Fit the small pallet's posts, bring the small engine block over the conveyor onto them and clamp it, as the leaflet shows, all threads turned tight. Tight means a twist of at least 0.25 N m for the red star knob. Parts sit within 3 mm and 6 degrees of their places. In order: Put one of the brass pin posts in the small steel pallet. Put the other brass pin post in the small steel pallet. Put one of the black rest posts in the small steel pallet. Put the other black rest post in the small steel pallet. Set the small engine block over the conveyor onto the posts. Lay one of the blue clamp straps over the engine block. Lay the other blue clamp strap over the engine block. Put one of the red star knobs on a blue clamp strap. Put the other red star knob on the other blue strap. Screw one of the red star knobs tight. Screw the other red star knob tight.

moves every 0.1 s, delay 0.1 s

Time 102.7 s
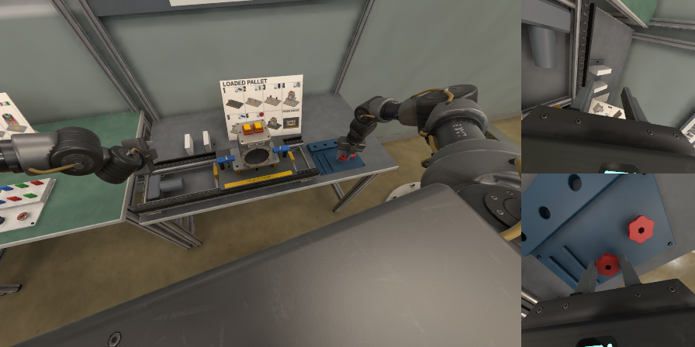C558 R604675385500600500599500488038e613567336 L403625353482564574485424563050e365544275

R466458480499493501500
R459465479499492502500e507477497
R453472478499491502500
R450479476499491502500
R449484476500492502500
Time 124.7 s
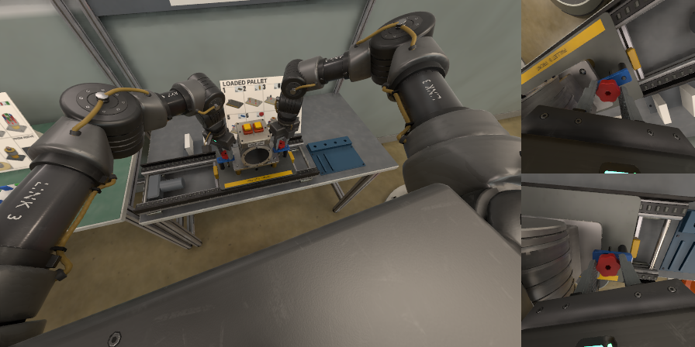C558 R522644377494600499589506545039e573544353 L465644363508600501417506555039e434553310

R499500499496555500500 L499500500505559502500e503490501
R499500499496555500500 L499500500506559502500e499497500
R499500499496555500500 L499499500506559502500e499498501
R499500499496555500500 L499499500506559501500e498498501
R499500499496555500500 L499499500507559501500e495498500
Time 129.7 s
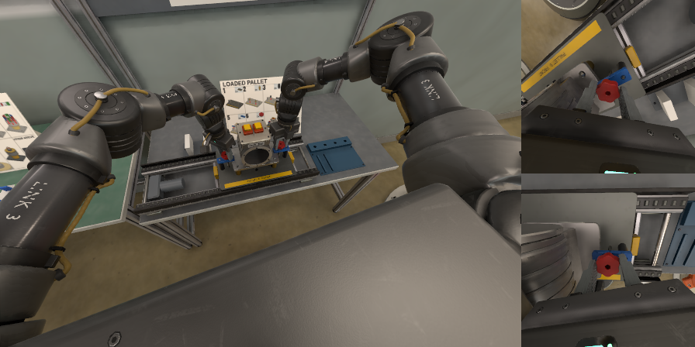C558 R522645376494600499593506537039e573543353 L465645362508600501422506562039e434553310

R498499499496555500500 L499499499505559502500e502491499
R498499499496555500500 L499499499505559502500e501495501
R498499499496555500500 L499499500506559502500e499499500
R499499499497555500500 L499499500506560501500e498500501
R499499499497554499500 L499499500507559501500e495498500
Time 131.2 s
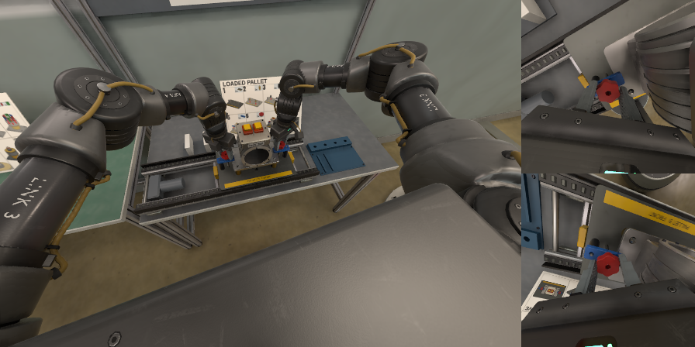C558 R522645377495600501422497437039e577554352 L465645362506600502590495457039e435548310

R498499498494551502500 L499499499500500499500
R498499498496533503500
hold
R498499498499502503500
R498499498499500503500
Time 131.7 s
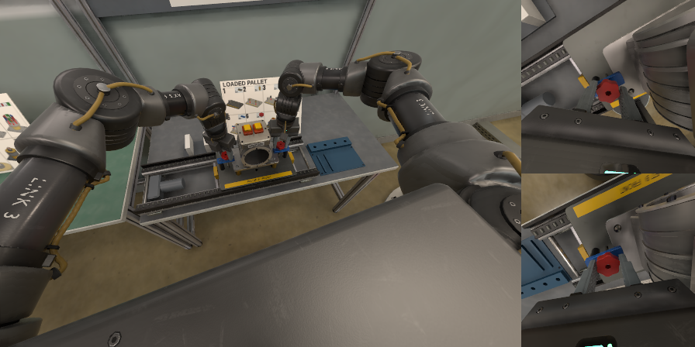C558 R522646377496600499401496491039e576558352 L465645362506600502590495456039e435548310

hold
hold
R498499498500493503510 L499499499499493499510
R498499498500484503508e504495500 L499499499498484499508
R498499498501468503500 L499499499497469498500
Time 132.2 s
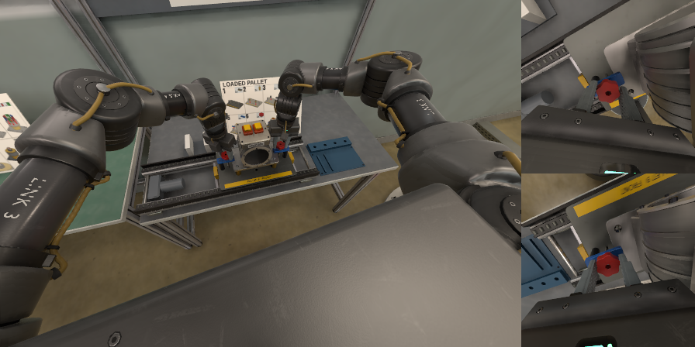C558 R522645377495600499401495486046e576558352 L465645362506600502592495461040e435548310

R500499499502455502500 L500499499497455498500
R500499500503448502500 L500499500496447499500
R500500501503447502500e498488501 L500500500496446499500
R501500500504446501500 L501500500496446499500
R500499500504446501500 L500500499496446499500
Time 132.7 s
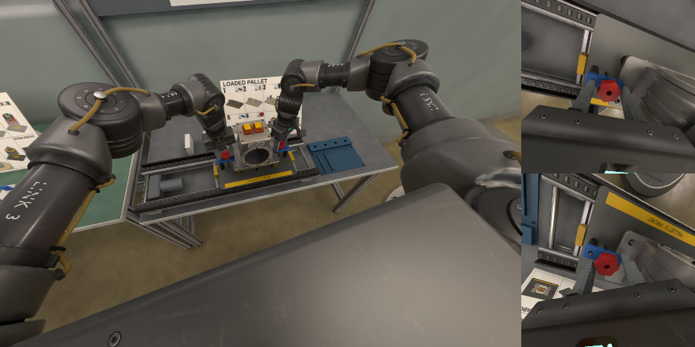C558 R522645377493600498442495419047e577554352 L465645362507600502591493541047e434554310

R499500499504447501500 L500500499496446499500
R500500500504447501500 L500500500496447499500e501507499
R500500500504446501500 L500500500496446499500e500501500
R500499500503447501500 L500500500496446499500e499499499
R500499500503447501500 L500500500496446499500e500498499
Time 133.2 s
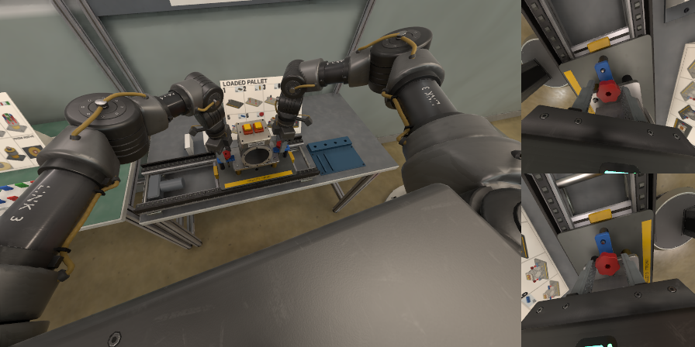C558 R522645376493600498532501405047e576549353 L465644362507600502520497598047e434557309

R500500499504446501500 L500500499496445499500
R500500499504446501500e494487500 L500499499496446499500e499499500
R500500500504446501500 L500500500496446499500e500498500
R500499500504446501500 L500499500496446499500e500497501
R500499500504446501500e499497500 L500500500496450499460
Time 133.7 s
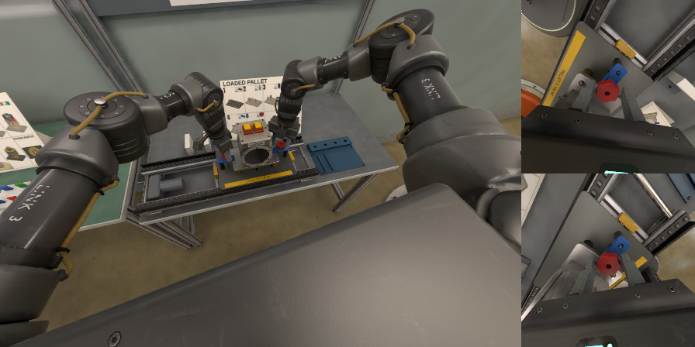C558 R522645377493600498595506470047e573542353 L465644363507600502432504573047e434557309

R500499500504447501500 L500500500498473500460
R500500500503447501500e502502500 L500500500500501500460
R500500500503447501500 L499500500502528501460
R500500500503451501460e501503500 L499500500504545501500e497488502
R500500500502474500460 L499500500504552501500
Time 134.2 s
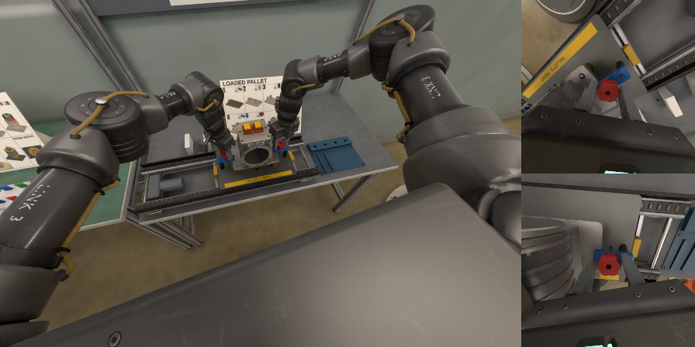C558 R522644377493600498580507559047e572541353 L465644362507600501425505566039e434557309

R500500499500502500460 L499500500504554501500
R500500500499528500500 L499500500505554502500
R500499500497544499500 L500500500506554502500
R499499498496552499490 L500500500506555501500
R498499498496554499490 L500499500506555501500e499491500
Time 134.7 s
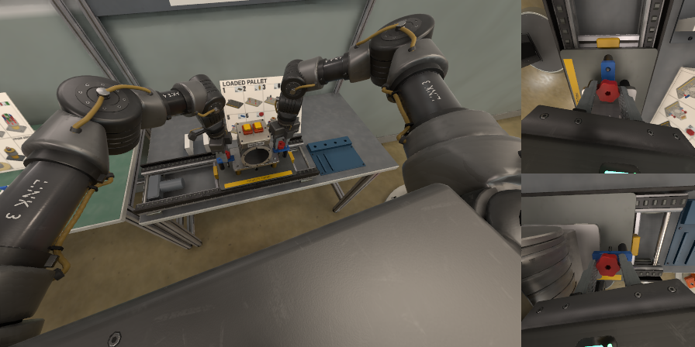C558 R522645377494600499593506535039e574544353 L465644362507600500510499600038e435551309

R498499498496554500490 L500499499506555501500e497495501
R498499498496554500500 L500499499507554500500e492497500
R498499498497554500500 L500499499507554499500e489497500
R498499498497553499500 L500499499506554498500e489499500
R498499498496554499500 L500499499505555498500e490500501
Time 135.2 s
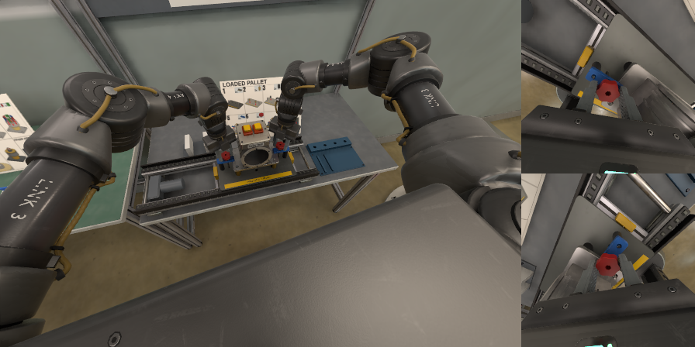C558 R522645376493600499583505445039e576550352 L465645362505600500587496549039e437549309

R498499498495553499500 L500499499505554498500e489499501
R498499498495554499500 L499499499505555498500e489499500
R498499498495554499500e497504501 L499499499504551498500
R498499499495554499500e498501500 L499499499502533498500e495497500
R498500499495554499500
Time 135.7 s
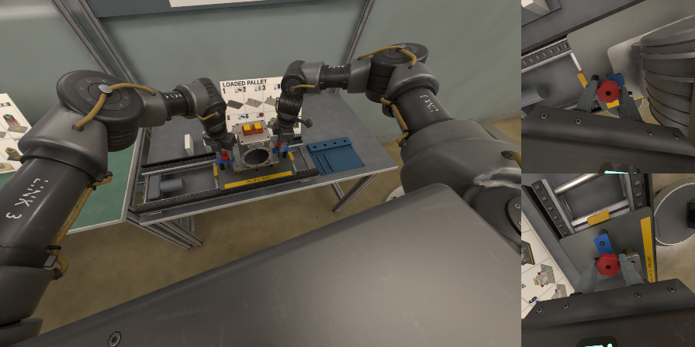C558 R522645377493600500504500400039e577555352 L465646363506600502592495461039e435549310

R498500499494553500500e498501501
R498500499494554500500e498500500 L499499499500500499500
R498499499494554501500e500500500
R498499499494554501500e500500500
R498499499494554502500
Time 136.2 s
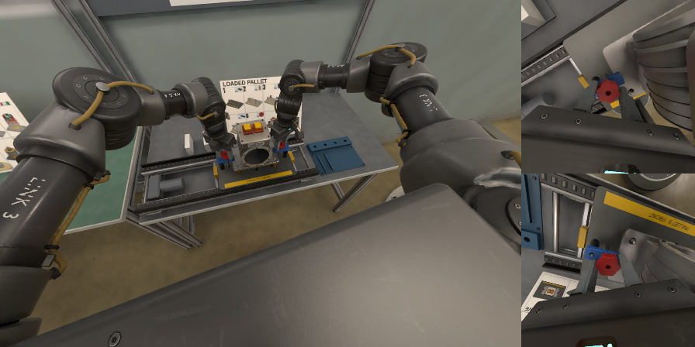C558 R522645377495600501422497438039e577554352 L465645363506600502590495456039e435548310

R498499499495550502500e502505500
R498499499497533502500
R498499499498514503500
R498499499499503503500
hold
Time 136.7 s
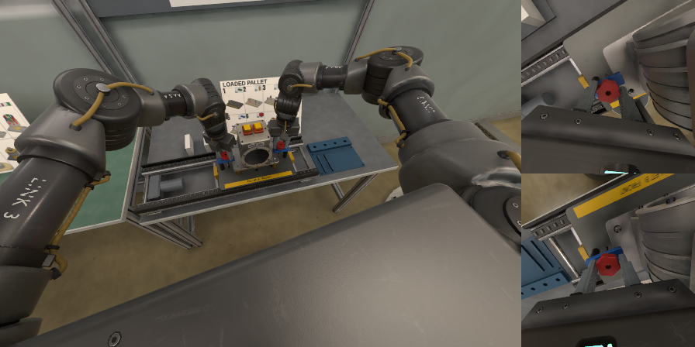C558 R522645377496600499400496491039e576556352 L465645363506600503590496456039e435548310

hold
R498499499500493503510 L499499499499493499510
R498499499500484503508 L499499499498484499508
R498499499501469503500 L499499499497469498500
R500500499503456502500 L499499499496455498500
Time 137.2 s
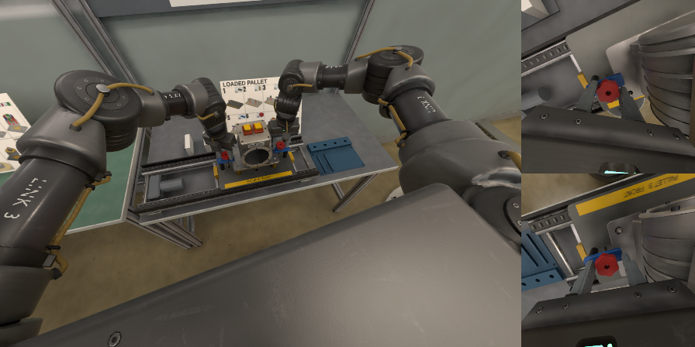C558 R522645376495600498403494476047e576556352 L465645363506600503595495469039e435549310

R500500500503448502500e501489499 L499499499496447497500
R500500500503447502500 L499499499496445497500
R499499500503446501500 L500500499496445498500
R500500499504446501500 L501500499496446498500
R501500500504446501500e497488501 L501500499496446498500
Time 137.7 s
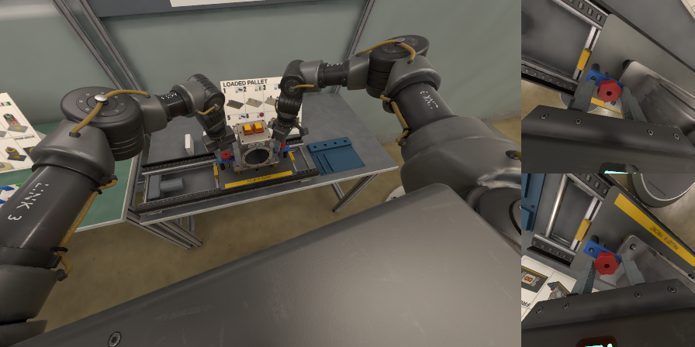C558 R522645377494600498459496409047e576552353 L465645362507600502582493557047e434555310

R501500500504447501500 L500500500496446499500e501507499
R499499500503447501500 L500500500496446499500e501501499
R499499499503447501500 L500500500496447499500e501498499
R500499500504446501500 L500499500496446499500e501498499
R500500500504446501500 L500500499496446499500e501500501
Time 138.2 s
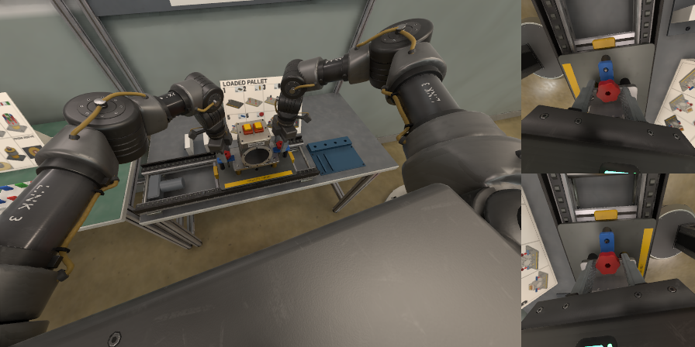C558 R522644376493600498549502413047e574546353 L465644363507600502502498600047e434557309

R500500500504447501500 L500500499496446499500e500501500
R500500500503446501500 L500500500496446499500e501500499
R500500499503446501500e499497500 L500500500496446499500e501500499
R500499500504446501500 L500499500497450499460
R500500500504447501500e503502500 L500500500498473499460
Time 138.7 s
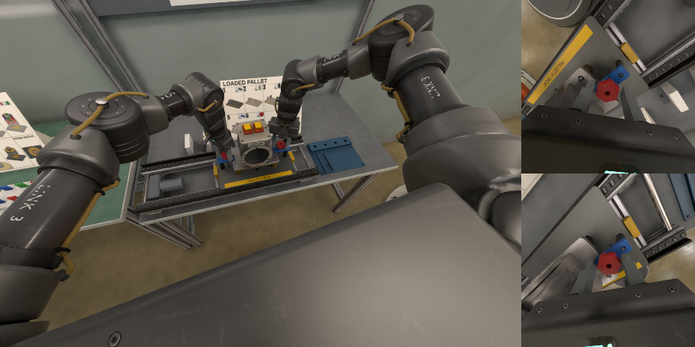C558 R522644376493600498599506489047e572541353 L465644362507600502420504560047e434557310

R500500500504447501500e503502500 L500500499500501500460
R500500500503446501500 L499500500502528500490e499491502
R500500500503451501460e501501500 L499500500503545501490
R499499500502473500460 L499500500504553501490
R500500499500502500460 L499500500504554502500
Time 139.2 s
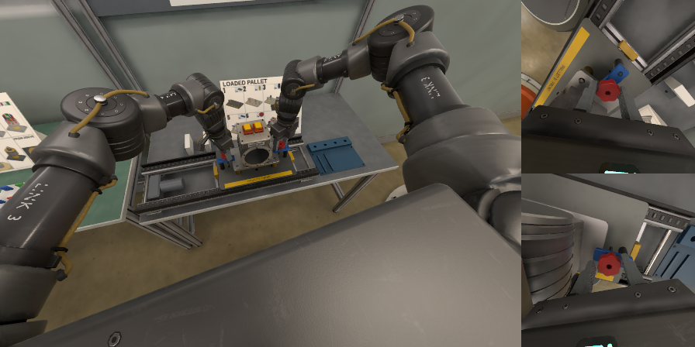C558 R522645376493600498571506570046e572541353 L465644363508600502439503579039e434555310

R499499499498527500460 L500500500505555502500
R498499499497544500500 L500500500505555501500
R498499499496553500500 L500499500506554501500
R498499499496555500500 L500499500506554501500
R498499499496555500500 L500499500507555501500e495493500
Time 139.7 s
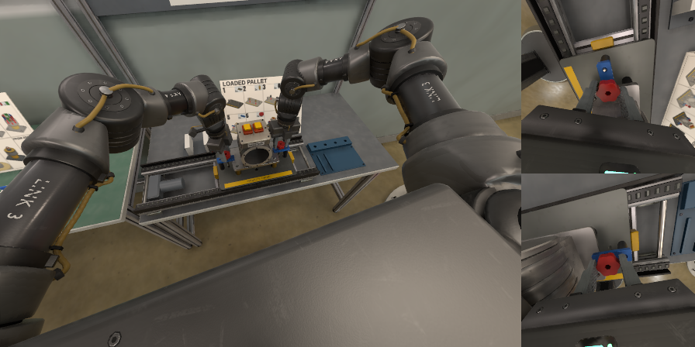C558 R522645376494600499598506518039e574545353 L465644362507600500529498596039e436550309

R498499499496555500500 L500499499507555500500e491498500
R498499499496555500500 L500499499506555499500e491500500
R499499499496555500500 L500499499505554498500e491499500
R499499499497555499500 L500499499505554498500e490499501
R499499499496554499500 L500499499505554498500e489500501
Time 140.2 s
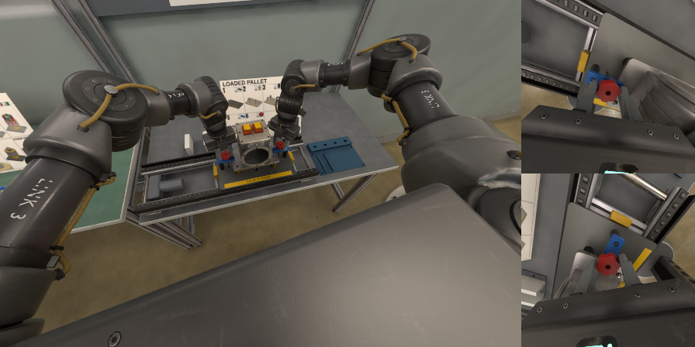C558 R522645376493600499572504430039e576551352 L465645362504600500595496532039e437549309

R499499499496554499500 L500499499505555497500
R499499499495553499500e498504500 L499499499503550498500e492499501
R499499499495553499500e497500501 L499499499502533498500
R499499498495554499500
R498499498494554499500e498500499
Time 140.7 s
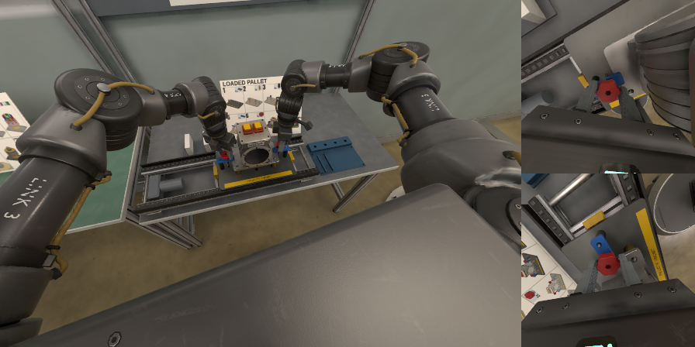C558 R522644377494600501486500401039e578554352 L465644363506600502590495457039e435548310

R498499498494554500500e496498501
R498499498494554501500
R498499498494554501500e501500499
R498499498494554502500e501499500
R498499498494550503500
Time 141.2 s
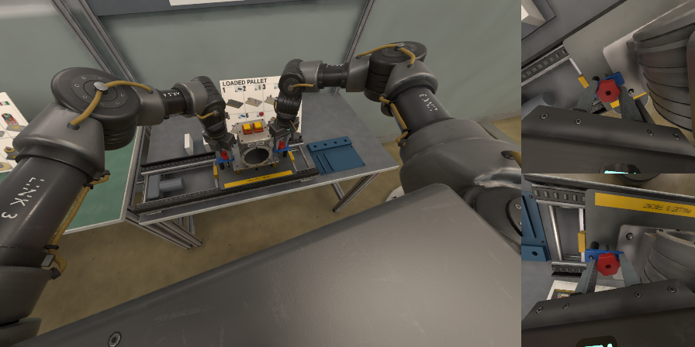C558 R522644377496600501411497454039e576553352 L465644362506600502590495456039e435547310

R498499498496533503500
hold
hold
R498499498499500503500
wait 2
R498499498499493503510 L499499499499493499510
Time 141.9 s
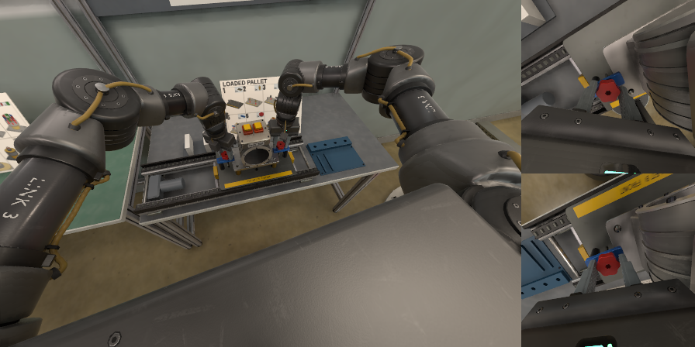C558 R522645377496600499400496491039e576555352 L465645362506600502590495456039e435548310

R498499498500484503508 L499499499498484499508
R498499498501467504500 L499499499497469498500
R500499499502452503500e504490499 L500499499497455498500
R500500500503443502500 L500500500496447498500
R500500500503442502500 L500500500496445498500
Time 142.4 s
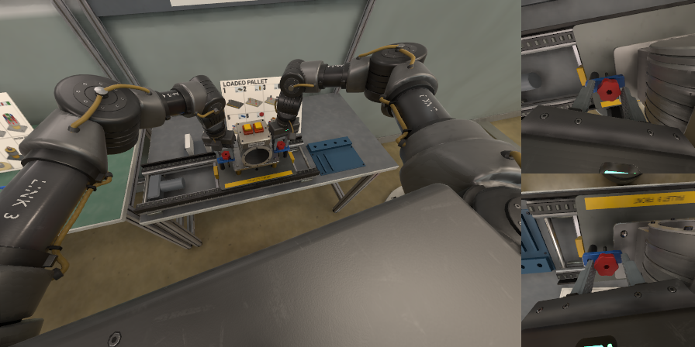C558 R522645376494600499413494451047e577554353 L465644363507600502600493495047e434551310

R500500500503442502500 L500500500496445499500
R500499500504441501500e498487502 L500500499496445499500
R500499500504441501500 L501500499496445499500e502509501
R500500499504442501500 L500500499496445499500e501503501
R500500500504441501500 L500500499496445499500
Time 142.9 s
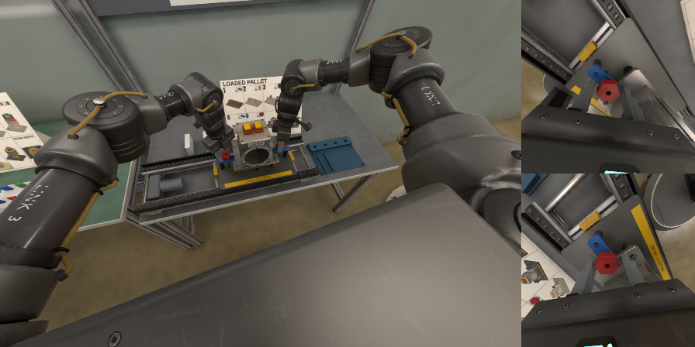C558 R522645376494600498497498400047e575548353 L465644362507600502561494579047e433557309

R500500500504441501500 L500500500496445499500e500500499
R500499500504441501500 L500500500496445499500e501498500
R500499500504442501500 L500499500496445499500e501497501
R500499499504442501500e497494500 L500500499496445499500e501500501
R500500499504441501500 L500500500496445499500e501500499
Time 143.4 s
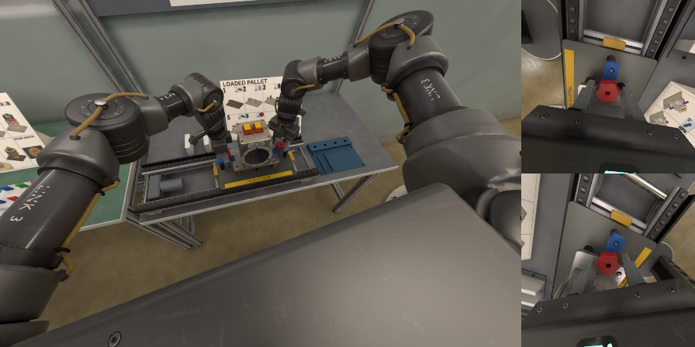C558 R522645376494600498584504446047e572542353 L465645362507600502469500595047e434557309

R500500500504442501500e501501500 L500500500496445499500e501499500
R500500501504441501500 L500499500496450499460
R500500500504441501500e502503500 L500499500498472499460e499499500
R500499500504446501460 L500500500500500500460
R500500499502470501460 L499500499502528501460
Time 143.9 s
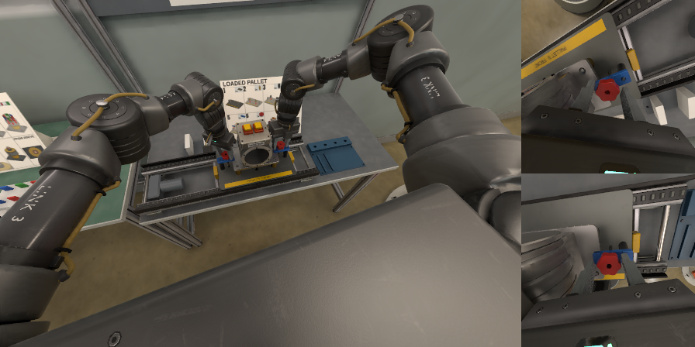C558 R522645376494600499589506545047e572541353 L465644362507600502409506541040e434558309

R500500500500499500460 L499500499504546501500
R500500500498529500500 L499500500504554501500
R498500498496548500490 L499500500504556501500
R498500498495558500490 L499500500505556502500e502485501
R498500498495560500490 L499500500506556502500
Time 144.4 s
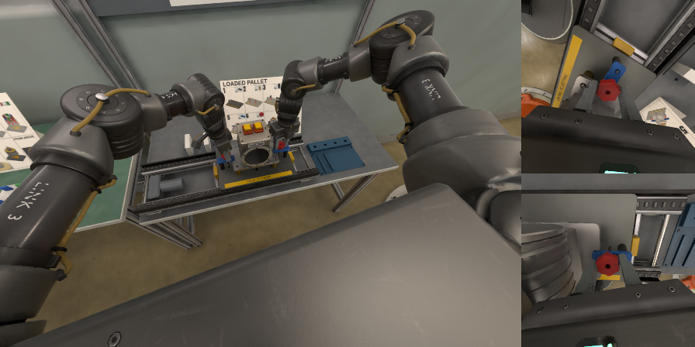C558 R522645377494600500592505538039e573543353 L465645362508600500459503591039e434554310

R498500498495560501500e507510500 L499499500506556502500
R498500499496560501500 L499499500506556501500e498494500
R498500499496559500500 L499499500506555501500e495499501
R498500499496560499500 L499499500507555500500e491500500
R499500498495560499500 L499499500507555499500e489498500
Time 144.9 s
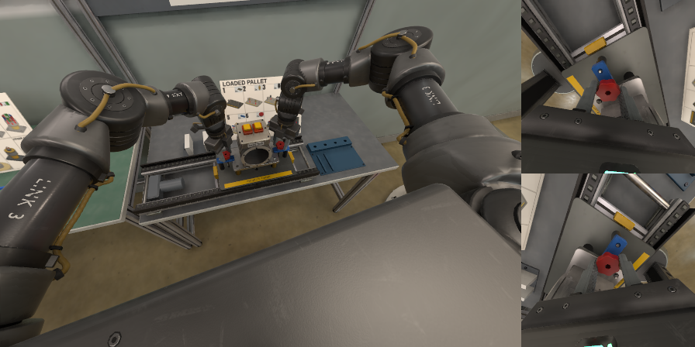C558 R522644376493600499579505439039e576548352 L465644362506600499552498585039e437548310

R499499498495559499500 L499499500506555498500e490497500
R499499498495559499500 L499499500506555498500e489498500
R499499498495560499500 L499499500505556498500e490499501
R498500498494559499500e499503501 L499499499505555498500e489499500
R498500498493558500500 L499499499504551498500e490500500
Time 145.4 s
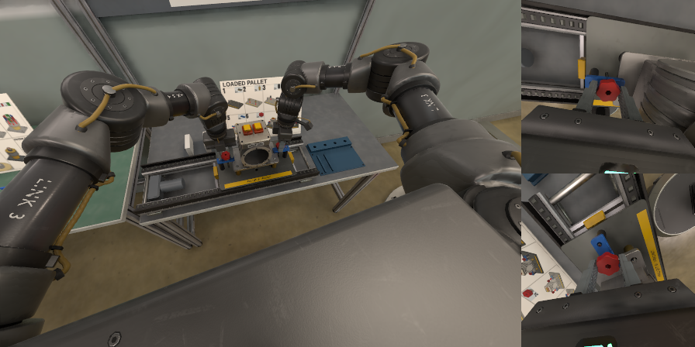C558 R522645377493600501488500401039e578555352 L465645362505600501600495504039e436549310

R498500498493558500500e496497501 L499499499502533498500
R498499498493559501500 L499499499500514499500
R498499498494559501500 L499499499500503499500
R498499498494555502500e504509499
R498499498496536503500
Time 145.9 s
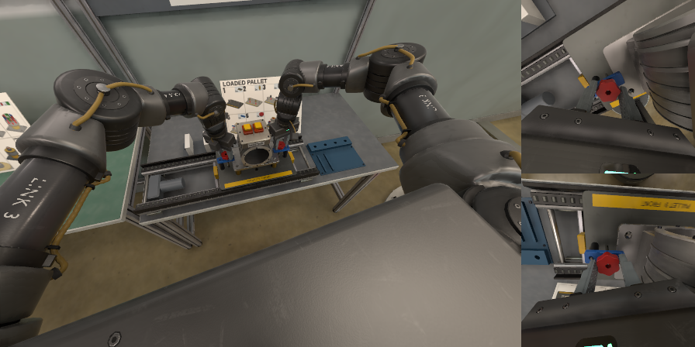C558 R522645377496600500409497460039e576555352 L465645362506600502590495456039e435549310

R498499498498515503500
hold
hold
R498499498499493503510 L499499499499493499510
R498499498500484503508 L499499499499484499508
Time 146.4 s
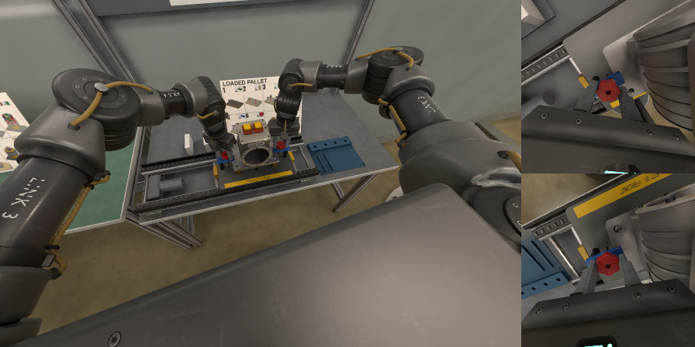C558 R522645377496600499400496491039e576556352 L465645362506600502590495456039e435548309

R498499498501467504500 L499499499498468498500
R499500499502452503500 L499499499497454498500
R500500500503444502500e500488500 L500500500496447498500
R500500501503441502500 L501500500496445498500
R500500500504442502500 L500500500496446499500
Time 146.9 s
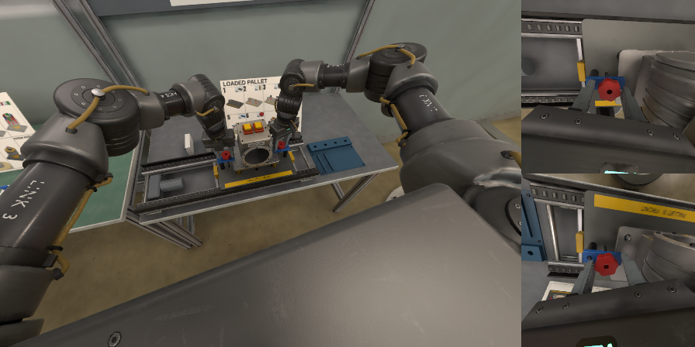C558 R522644376494600498424494435047e577553353 L465644362507600502599493514047e433553310

R500500499504441501500 L500500500496445499500
R500499500504442501500 L500500499496446499500e502507501
R500499500504441501500 L500500499496445499500e501501500
R500500500504442501500 L500500500496445499500e502499500
R500500500504442501500 L500500500496445499500e501500499
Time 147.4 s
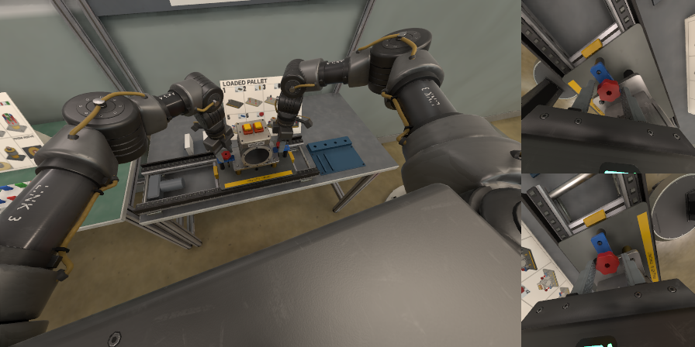C558 R522645376493600498516499401047e575548353 L465644362507600502545495589047e433557309

R500500500504442501500 L500500500496446499500e501501499
R500499500504442501500 L500500500496446499500e501500499
R500499499504442501500 L500499500496445499500e501499499
R500499499504443501500e497493500 L500499499496446499500e500501500
R500500499504442501500 L500500499496446499500e500500500
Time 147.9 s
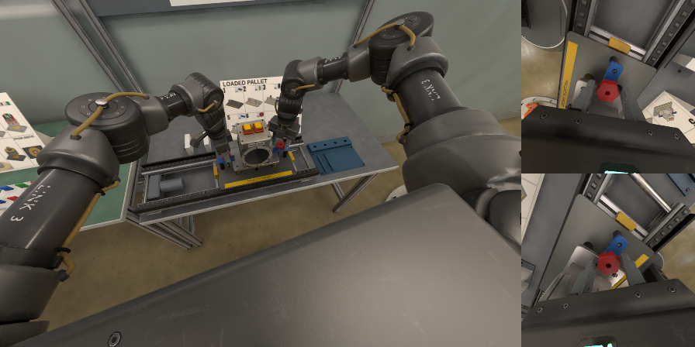C558 R522645376493600498593505463047e573543353 L465645362507600502453502588047e434557309

R500500501504441501500e500500500 L500500500497449499460e499499501
R500499501504442501500 L500500500498473499460
R500500500503447501460e502502500 L500500500500501500460
R500499500502471501460 L499500500502528500490
R500501500500500500460 L500500500503545501490
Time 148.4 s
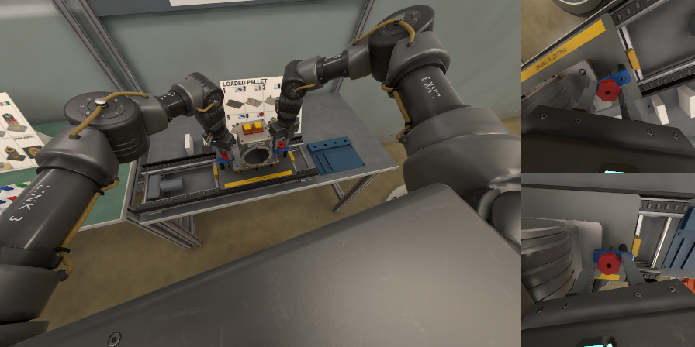C558 R522644377493600498581506558046e572541353 L465644362507600502412505547039e434557310

R498500499498529500490 L500500500504554501490e501486500
R498500499497548500490 L500500500505555501500
R498500499496558500490 L500500500505555501500
R498500499495560500500 L500499500505555502500
R498500499495560500500 L500499500506555502500
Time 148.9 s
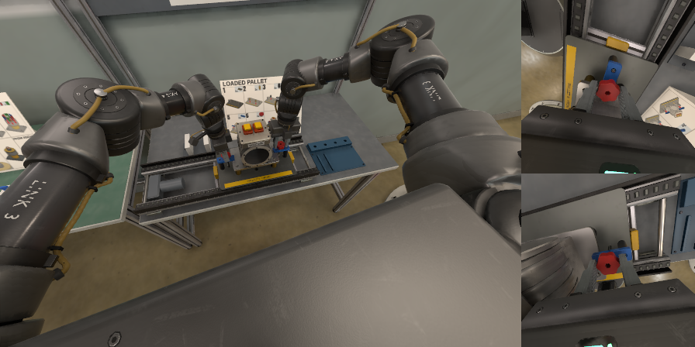C558 R522644376494600499599506515039e574545353 L465644362508600500479501598039e434551310

R498500499496559500500 L500499499506554501500e497493500
R498500499496559500500 L500499499506555500500e494499501
R498500499496559499500 L500499499506555500500e493501501
R499500499496560499500 L500499499507555499500e490498500
R499500499496560499500 L500499499506555499500e490499501
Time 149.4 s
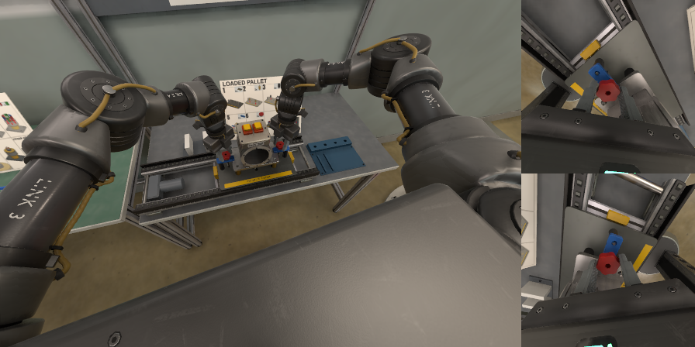C558 R522645376493600498564503423039e576551352 L465645362505600499569497573039e437549309

R499500499496559499500e500505500 L500499499505555498500
R499500498495559499500 L500499499504555498500e490499501
R499500498494559499500e498501500 L499499498504554498500e489499500
R499499498494559500500e498498501 L499499498504551498500e489501500
R499499498493558500500 L499499498502533498500
